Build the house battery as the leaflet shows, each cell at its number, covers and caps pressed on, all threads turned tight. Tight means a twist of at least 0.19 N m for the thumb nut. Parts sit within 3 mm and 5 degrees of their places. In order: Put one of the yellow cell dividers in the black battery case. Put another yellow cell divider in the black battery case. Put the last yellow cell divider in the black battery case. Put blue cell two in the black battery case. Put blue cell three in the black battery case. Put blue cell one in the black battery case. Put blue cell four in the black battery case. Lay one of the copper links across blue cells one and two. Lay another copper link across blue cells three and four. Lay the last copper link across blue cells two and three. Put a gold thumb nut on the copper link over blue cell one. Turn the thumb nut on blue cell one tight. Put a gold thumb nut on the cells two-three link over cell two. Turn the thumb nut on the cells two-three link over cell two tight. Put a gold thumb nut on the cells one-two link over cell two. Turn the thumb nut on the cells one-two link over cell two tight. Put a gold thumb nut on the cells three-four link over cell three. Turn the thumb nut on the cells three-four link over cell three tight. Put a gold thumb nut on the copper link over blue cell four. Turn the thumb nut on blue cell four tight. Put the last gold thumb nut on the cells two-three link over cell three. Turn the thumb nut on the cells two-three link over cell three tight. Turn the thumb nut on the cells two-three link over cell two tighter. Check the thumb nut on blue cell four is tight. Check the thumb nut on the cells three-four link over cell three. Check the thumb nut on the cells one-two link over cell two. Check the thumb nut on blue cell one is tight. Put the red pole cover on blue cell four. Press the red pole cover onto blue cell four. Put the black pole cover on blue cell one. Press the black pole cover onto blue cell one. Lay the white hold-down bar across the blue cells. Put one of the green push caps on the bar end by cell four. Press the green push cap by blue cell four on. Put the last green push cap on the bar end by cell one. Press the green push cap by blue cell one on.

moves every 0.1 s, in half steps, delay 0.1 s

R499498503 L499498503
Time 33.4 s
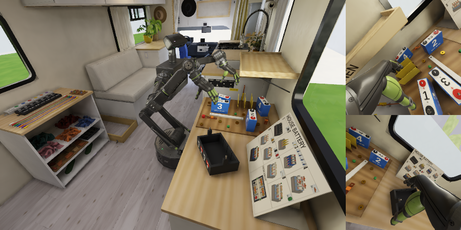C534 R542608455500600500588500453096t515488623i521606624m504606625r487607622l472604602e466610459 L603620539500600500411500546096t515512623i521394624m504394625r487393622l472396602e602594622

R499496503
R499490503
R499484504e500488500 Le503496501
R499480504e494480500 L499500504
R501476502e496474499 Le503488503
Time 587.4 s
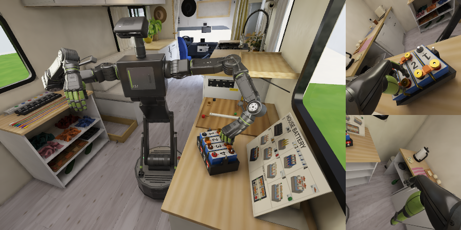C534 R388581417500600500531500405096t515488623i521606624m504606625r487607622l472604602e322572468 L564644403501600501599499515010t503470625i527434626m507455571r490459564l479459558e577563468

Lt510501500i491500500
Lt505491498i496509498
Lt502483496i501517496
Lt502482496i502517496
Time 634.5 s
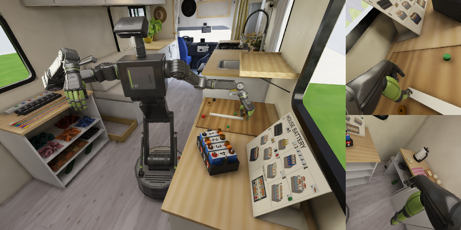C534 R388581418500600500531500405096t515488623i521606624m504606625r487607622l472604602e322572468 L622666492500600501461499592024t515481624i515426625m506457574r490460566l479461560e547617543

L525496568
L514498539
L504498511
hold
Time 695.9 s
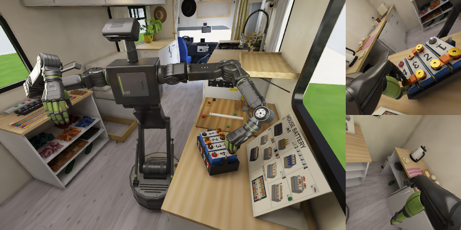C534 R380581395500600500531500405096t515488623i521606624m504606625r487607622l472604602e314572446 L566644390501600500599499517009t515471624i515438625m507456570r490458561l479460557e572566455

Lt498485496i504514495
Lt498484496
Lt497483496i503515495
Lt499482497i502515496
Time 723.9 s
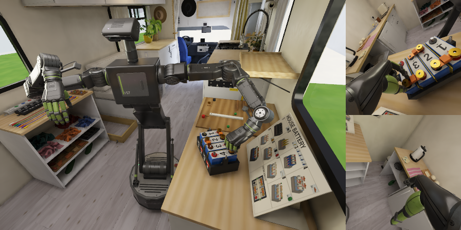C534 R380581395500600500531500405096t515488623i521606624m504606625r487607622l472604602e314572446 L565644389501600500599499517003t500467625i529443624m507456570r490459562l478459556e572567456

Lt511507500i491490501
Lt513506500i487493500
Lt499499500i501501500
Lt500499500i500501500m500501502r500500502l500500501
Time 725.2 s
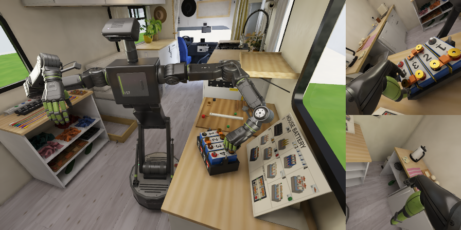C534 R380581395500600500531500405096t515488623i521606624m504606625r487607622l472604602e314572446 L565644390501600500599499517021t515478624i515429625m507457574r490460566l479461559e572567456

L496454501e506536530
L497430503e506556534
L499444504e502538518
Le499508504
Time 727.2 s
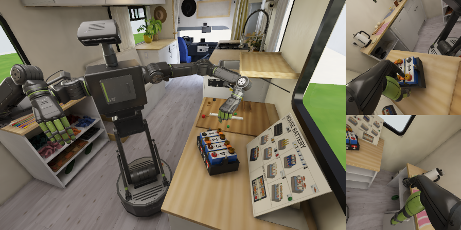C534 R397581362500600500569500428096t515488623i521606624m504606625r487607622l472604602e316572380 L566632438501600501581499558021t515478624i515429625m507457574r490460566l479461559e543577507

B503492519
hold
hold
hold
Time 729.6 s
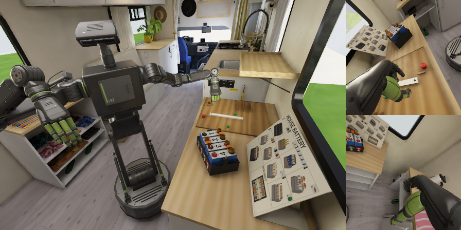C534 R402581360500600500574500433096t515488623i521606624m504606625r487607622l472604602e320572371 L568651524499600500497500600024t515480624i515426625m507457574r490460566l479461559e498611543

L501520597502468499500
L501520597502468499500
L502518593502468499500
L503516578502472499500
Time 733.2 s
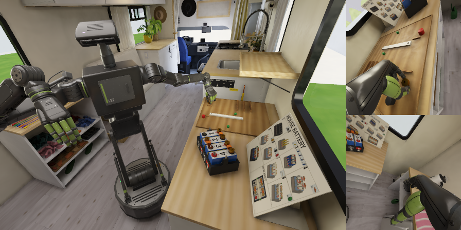C534 R402581360500600500574500433096t515488623i521606624m504606625r487607622l472604602e320572371 L569671556499600501461499592012t515472625i515434626m507457574r490460566l479461559e502609542

Lt500498499i500502499
Lt500493498i501507498m500500499r500500499l500500499
Lt501488496i502512496m500500497r500500497l500500497
Lt501486496i502514496
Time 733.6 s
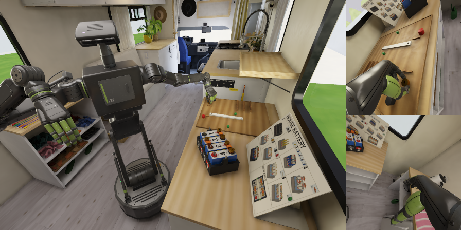C534 R402581360500600500574500433096t515488623i521606624m504606625r487607622l472604602e320572371 L569671556499600501461499592010t515471624i516436625m507457574r490460565l479460559e502609542

Lm500500497r500500497
Lm500500497r500500497l501499498
Lm500500497l501499498
Lm500500497r500500497l501499498
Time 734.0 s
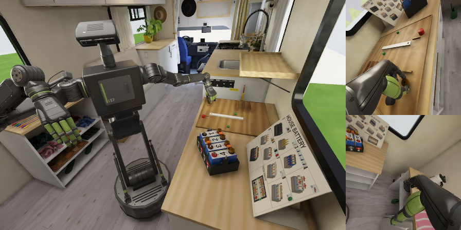C534 R402581360500600500574500433096t515488623i521606624m504606625r487607622l472604602e320572371 L569671556499600501461499592009t515470624i516436625m507456569r490460561l479460555e502609542

L499482496t502486496m500500497r500500497l500500498
L497456491500502500500
L487440471500512500500m500500497r500499498l500500498
L476438439500526500500
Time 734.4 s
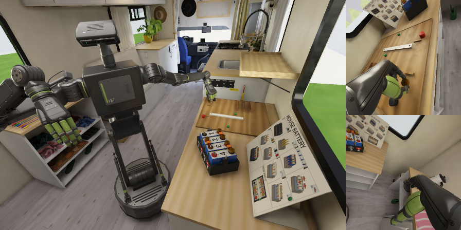C534 R402581360500600500574500433096t515488623i521606624m504606625r487607622l472604602e320572371 L569665555499600501463499593008t515470624i516436625m507456566r491460558l479460553e501609543

L467446416498534501500
L466454406498536501500t503487496m500499498r499499499l500499499
L465460404498538501500
L465460404498540501500
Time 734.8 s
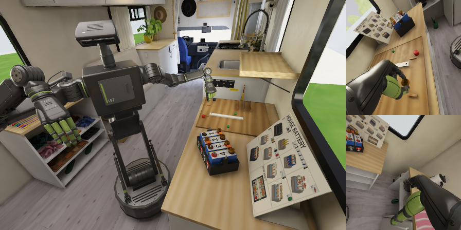C534 R402581360500600500574500433096t515488623i521606624m504606625r487607622l472604602e320572371 L562653535500600501490499600009t516470624i516436625m507456563r490459557l478459552e492612545

L466460406498540501500r500499499
L467458403498538501500
L466460406500538500500
L466460406498540501500
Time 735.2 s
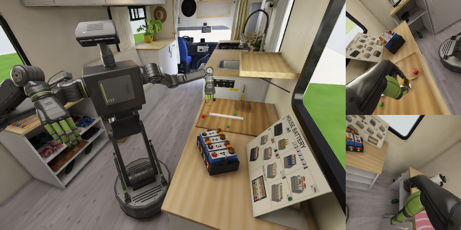C534 R402581360500600500574500433096t515488623i521606624m504606625r487607622l472604602e320572371 L556646517500600501516499599009t516470624i516436625m507455563r490458556l478458551e493613544

L468458405498538501500e527480499
L468460405498538501500e531466504
L466460406498538501500e540472494
L466460406498538501500
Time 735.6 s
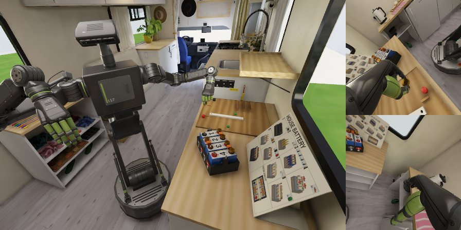C534 R402581360500600500574500433096t515488623i521606624m504606625r487607622l472604602e320572371 L549637494500600501546499589009t516470624i516436625m507455563r490458556l478458551e500609543

L465458404498538501500
L465458404498538501500
L466458406498538501500
L467460408500538500500
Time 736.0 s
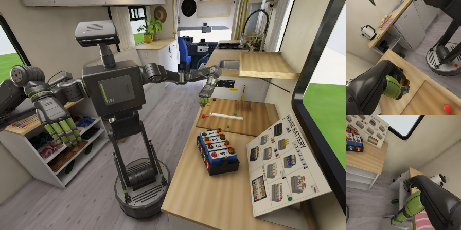C534 R402581360500600500574500433096t515488623i521606624m504606625r487607622l472604602e320572371 L542628473500600500570500572009t516470624i516436625m507455563r490458556l478458551e513604537

L465460409500538500500
L465460409498538501500
L468462418498534501500
L475466430498528501500
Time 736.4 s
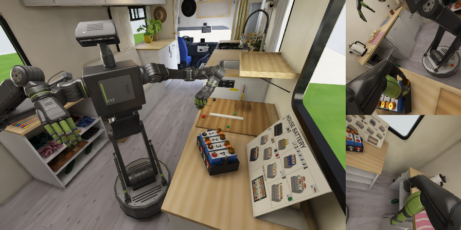C534 R402581360500600500574500433096t515488623i521606624m504606625r487607622l472604602e320572371 L535620453500600501587499549009t516470624i516436625m507455563r490458556l478458551e528592526

L483478453498520501500
L491490480
L497496497
hold
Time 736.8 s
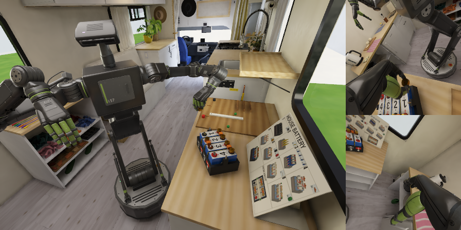C534 R402581359500600500574500433096t515488623i521606624m504606625r487607622l472604602e320572371 L533617447500600500591500541009t516470624i516436625m507455563r490458556l478458551e533585521

hold
hold
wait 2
L497498503
hold
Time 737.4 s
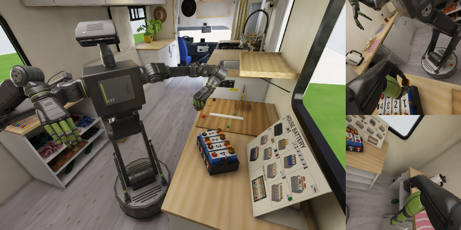C534 R402581359500600500574500433096t515488623i521606624m504606625r487607622l472604602e320572371 L533617447500600500591500541009t516470624i516436625m507455563r490458556l478458551e533585521

hold
hold
Lt501487496r500499499l500500499 B503502495
B511506482
B523512463
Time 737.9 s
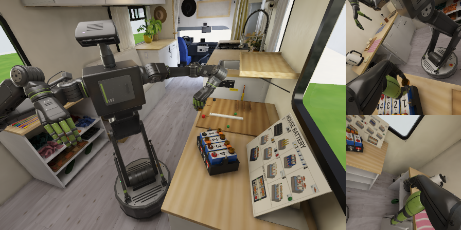C534 R402581360500600500573500432096t515488623i521606624m504606625r487607622l472604602e319572372 L533617446500600499591500540009t516470624i516436625m507455563r490457556l478458551e535586517

B533516449
B538518441
B538518441
B533516449
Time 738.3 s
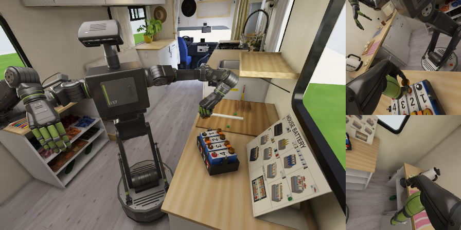C534 R398581353500600500564500423096t515488623i521606624m504606625r487607622l472604602e318572375 L540617421500600499596500528009t516470624i516436625m507455563r490457555l478458551e550585493

B523511464
B511505482
L491492512
hold
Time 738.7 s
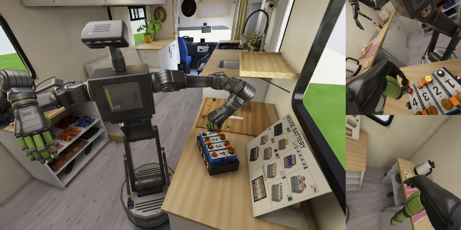C534 R394581346499600500554501416096t515488623i521606624m504606625r487607622l472604602e316572380 L543618397500600500599500517009t515470624i516436625m507455563r490457555l478458551e561586470

hold
hold
hold
hold
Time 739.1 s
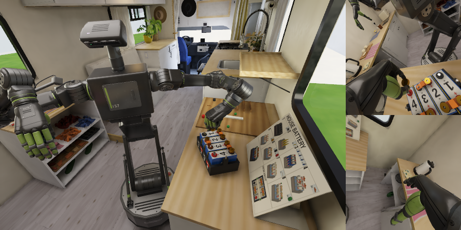C534 R393581348500600500554500416096t515488623i521606624m504606625r487607622l472604602e317572379 L542617399500600500599500517009t515470624i516436625m507455563r490457555l478458551e560586470

hold
hold
L495514504
L494534502
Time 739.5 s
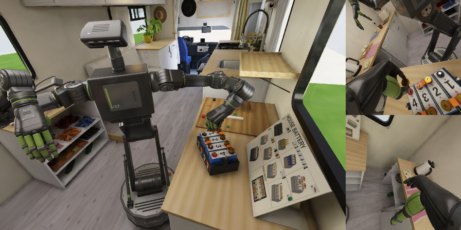C534 R394581347500600500554500416096t515488623i521606624m504606625r487607622l472604602e317572379 L542618399500600500599500517009t515470624i516436625m507455563r490457555l478458551e560586471

L494550500
L496558499
L496554499
L494542502
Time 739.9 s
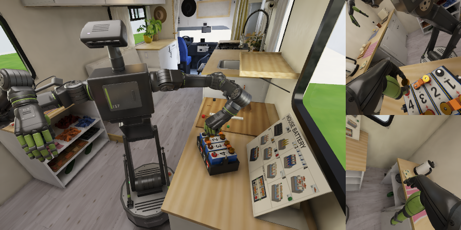C534 R394581347500600500554500416096t515488623i521606624m504606625r487607622l472604602e317572379 L542630399500600500599500517009t515470624i516436625m507455563r490457555l478458551e560588472

L494520502
L497504503
hold
hold
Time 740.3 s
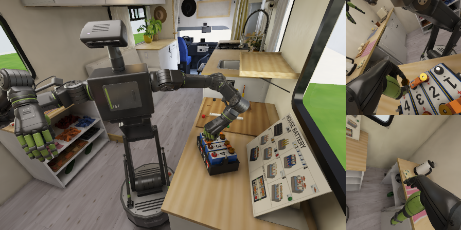C534 R394581347500600500554500416096t515488623i521606624m504606625r487607622l472604602e317572379 L541634399500600500599500517009t515470624i516436625m507455563r490457555l478458551e559588472

L499518503
L500536506497500499500e496504508
L500530506
L499514503
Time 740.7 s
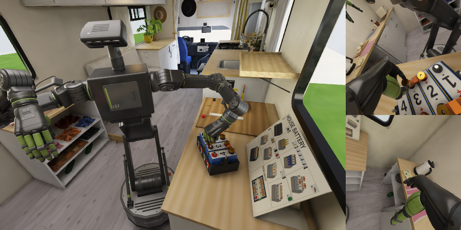C534 R394581347500600500554500416096t515488623i521606624m504606625r487607622l472604602e317572379 L541640399501600499599500517009t515470624i516436625m507455563r490457555l478458551e559589473

L498506501
L498500501
hold
hold
hold
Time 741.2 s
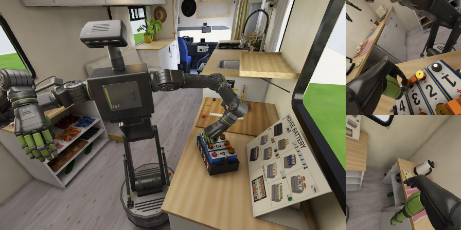C534 R394581347500600500554500416096t515488623i521606624m504606625r487607622l472604602e317572379 L541641399501600499599499517009t515470624i516436625m507455563r490457555l478458551e559589473

L499500503
L498502501501498502500
L498506501
L500506500500500500500
L501506502
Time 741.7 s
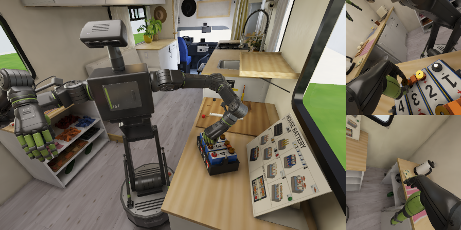C534 R394581347500600500554500416096t515488623i521606624m504606625r487607622l472604602e317572379 L541642399500600499598500517009t515470624i516436625m507455563r490457555l478458551e559589473

L499506503
L499506503
L498504501
L498498501
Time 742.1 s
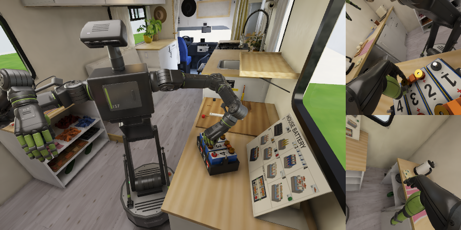C534 R394581347500600500554500416096t515488623i521606624m504606625r487607622l472604602e317572379 L541643399500600499599500517009t515470624i516436625m507455563r490457555l478458551e559589473

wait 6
Lt501497499i501503499m500500501r500500501l500500501
Lt500505500i500495500m500500502r500501502l500501502
Lm500500503r500501503
Lt501503500i499497500m500500503l501501502
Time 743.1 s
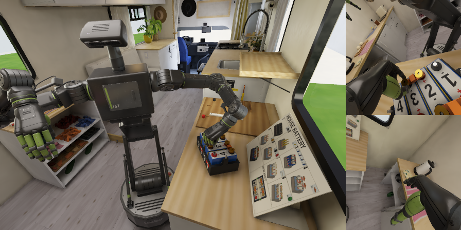C534 R394581347500600500554500416096t515488623i521606624m504606625r487607622l472604602e317572379 L541643399500600499599500517011t515471624i516435625m507455564r490457556l478459551e559589473

Lm500500503r500500502
Ll501500502
Lt501498500i500502500r500500501
Lt501493499i501507499m500500501r500500501
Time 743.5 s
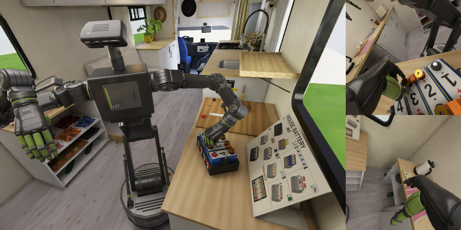C534 R394581347500600500554500416096t515488623i521606624m504606625r487607622l472604602e317572379 L541643399500600499599500517015t516474624i515432625m507456568r490458559l479460554e559589473

Lt501487498i502513498
Lt501485497i502515497m500500501
Lt497487497m500500501r500500501l500500501
Li502514496
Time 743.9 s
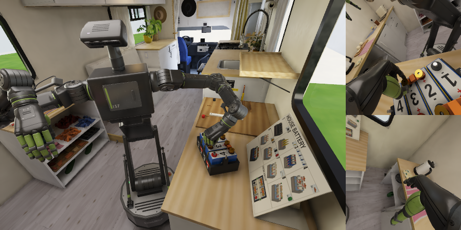C534 R394581347500600500554500416096t515488623i521606624m504606625r487607622l472604602e317572379 L541643399500600499599500517009t517470624i516436625m507456568r490458560l479460555e559589473

Lt496486496i503514495
Lt496485496i504514495m500500501
Li505514495
Lt498483497i504515496
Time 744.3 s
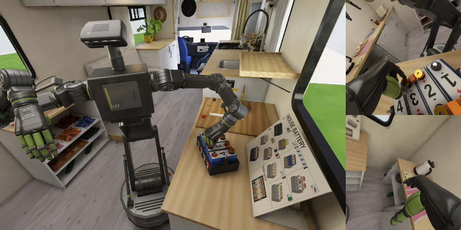C534 R394581347500600500554500416096t515488623i521606624m504606625r487607622l472604602e317572379 L541643399500600499599500517007t510469624i520438625m507456570r490458561l478460555e559589473

Lt499483497i502515496
Lt501483497i500515496
hold
Lt496498500i503501500
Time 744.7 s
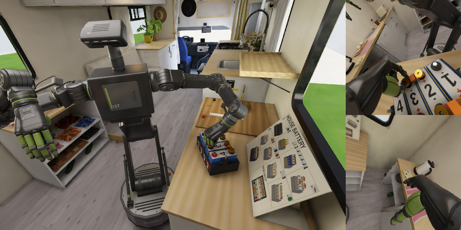C534 R394581347500600500554500416096t515488623i521606624m504606625r487607622l472604602e317572379 L541643399500600499598500517003t505466624i526441625m507456570r490458561l478460555e559589473

Lt494501500i505498500
Li504497500
Lt501505500i499494500
Lt509507499i492491500
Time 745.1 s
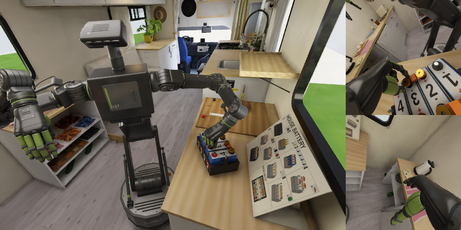C534 R394581347500600500554500416096t515488623i521606624m504606625r487607622l472604602e316572379 L541643399500600499598500517003t499466624i530441625m507456570r490458561l478460555e559589473

Lt515507499i487491500
Lt514504499i488496500
Lt509498499i494503499
Lt504490498i499511498
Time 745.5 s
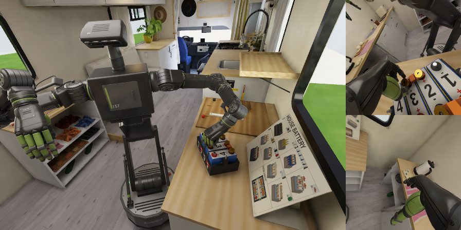C534 R394581347500600500554500416096t515488623i521606624m504606625r487607622l472604602e317572379 L541643399500600499599500517013t516473623i516433625m507456570r490458561l478460555e559589473

Lt501485497i501515497
Lt498487497i502514497
Lt497487497
Lt497487497i503514496
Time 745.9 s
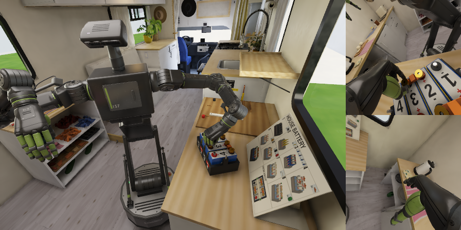C534 R394581347500600500554500416096t515488623i521606624m504606625r487607622l472604602e317572379 L541643399500600499599500517009t516470624i516436625m507456570r490458561l478460555e559589473

Lt497486497i504514496
Lt497485496
Lt497484496i504515495
Lt498483497i503515496
